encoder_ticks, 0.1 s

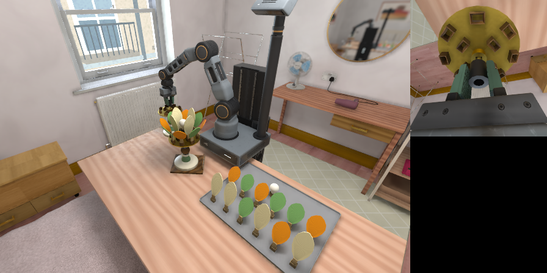R joints 77 18 106 0 56 -162, 158 -419 1039, 0 0 -100, 100 -9 0, 29. Torso joints 533. Base. Camera 859 657 1573, -58 -61 -54, -72 70 -1
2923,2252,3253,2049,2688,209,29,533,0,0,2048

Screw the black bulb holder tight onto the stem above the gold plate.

2923,2258,3255,2049,2680,209,0,533,0,0,2048
